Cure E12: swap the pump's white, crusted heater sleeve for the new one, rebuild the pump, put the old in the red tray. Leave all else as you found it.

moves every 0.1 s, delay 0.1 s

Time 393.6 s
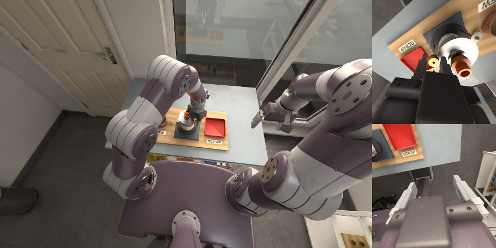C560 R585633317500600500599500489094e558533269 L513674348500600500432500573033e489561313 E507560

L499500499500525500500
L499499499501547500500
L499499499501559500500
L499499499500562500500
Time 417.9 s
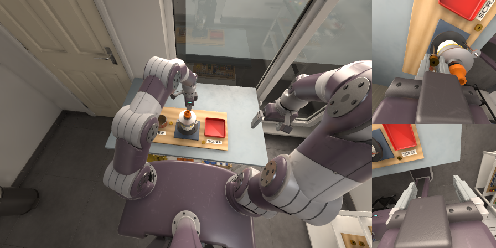C560 R585633317500600500599500489094e558533268 L503675372500600500520500402024e483570325 E507560

L499499499500438499500
L499499499500439499500
L499499499500438499500
L499499499500438499500
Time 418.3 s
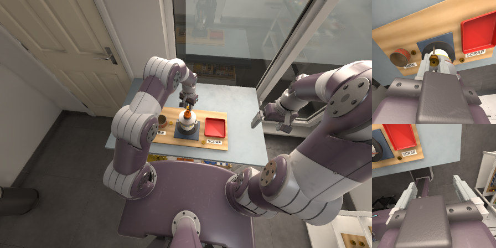C560 R585633317500600500599500489094e558533268 L503675372500600500588500453024e483570325 E507560

L499499499500438499500
L499499499500439499500
L499499499500438499500
L499499499500438498500
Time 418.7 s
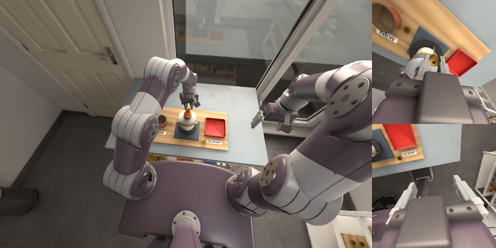C560 R584633317500600500599500489094e558533268 L503675372499600500592501539024e483570325 E507560

L499499499500438498500
L499499499500438499500
L499499499500438499500
L499499499501438499500
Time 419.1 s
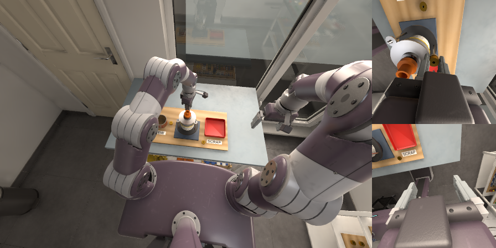C560 R585633317500600500599500489094e558533268 L503675372500600499528501596024e483570325 E507560

L499499499501438499500
L499499499500438499500
Re500501501 L499499499500438499500e501497502
L499499499500451499500
